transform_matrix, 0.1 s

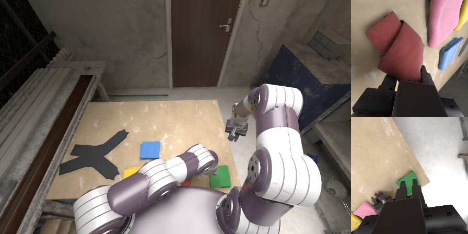R 423 -310 1081, -2 -13 -99, -36 -92 13, 16. L 345 -62 857, 30 53 -79, 40 69 61, 48. Base. Head 0 52. Camera 18 -3 1783, 62 0 -79, 0 -100 0
right matrix: 0.934 -0.357 -0.024 0.423 -0.357 -0.924 -0.135 -0.310 0.026 0.134 -0.991 1.081; gripper: 0.016
left matrix: -0.868 0.397 0.298 0.345 0.496 0.688 0.529 -0.062 0.005 0.607 -0.794 0.857; gripper: 0.048
base: 0.000 0.000 0.000
head: -0.001 0.906

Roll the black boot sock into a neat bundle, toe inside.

right matrix: 0.934 -0.357 -0.024 0.423 -0.357 -0.924 -0.135 -0.309 0.026 0.135 -0.991 1.081
left matrix: -0.868 0.397 0.297 0.345 0.496 0.688 0.530 -0.062 0.006 0.608 -0.794 0.856
